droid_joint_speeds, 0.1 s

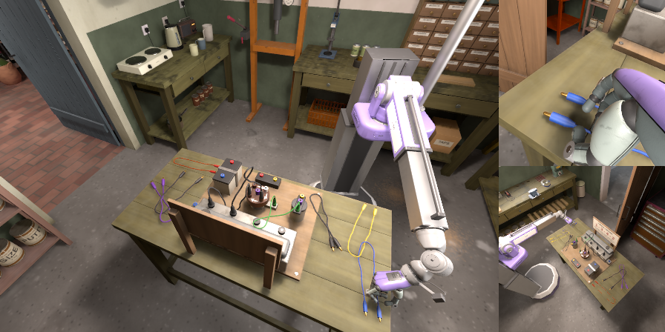R joints 4 77 268 -45 -63 119, 860 -172 860, 43 -6 -90, -14 -99 0, 7, tips 17 29 104, 18 66 105, 6 36 87, -8 31 78, -18 32 70. Torso joints 706. Base. Camera 1108 -571 1762, -69 -9 -72, -11 99 -2

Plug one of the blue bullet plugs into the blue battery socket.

[0.00, -0.10, 0.074, -0.10, 0.10, 0.13, 0.92, 0.000, 0.000, 0.000, 0.000, 0.000, 0.000, 0.000, 0.000, 0.000, 0.000, 0.000, 0.000, 0.000, 0.000, 0.000, 0.000, 0.000, 0.000, 0.00]
